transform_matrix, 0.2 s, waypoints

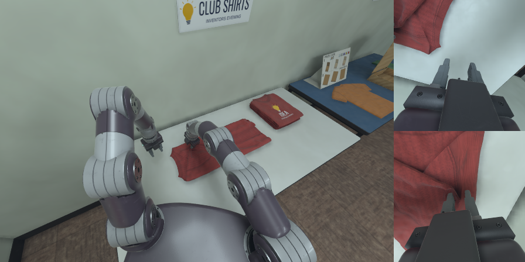R 554 131 51, 18 12 -98, 68 71 21, 26. L 412 296 151, -1 0 -100, -74 67 0, 44. Base. Camera 20 13 840, 64 9 -77, 15 -99 0
right matrix: -0.714 0.677 0.180 0.554 0.699 0.706 0.117 0.131 -0.048 0.210 -0.977 0.051; gripper: 0.026
left matrix: -0.672 -0.740 -0.006 0.412 -0.740 0.672 -0.003 0.296 0.007 0.002 -1.000 0.151; gripper: 0.044
base: 0.000 0.000 0.000

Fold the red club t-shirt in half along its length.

right matrix: -0.714 0.677 0.179 0.556 0.699 0.705 0.117 0.132 -0.047 0.209 -0.977 0.059; gripper: 0.029
left matrix: -0.672 -0.740 -0.006 0.412 -0.740 0.672 -0.004 0.296 0.007 0.002 -1.000 0.151
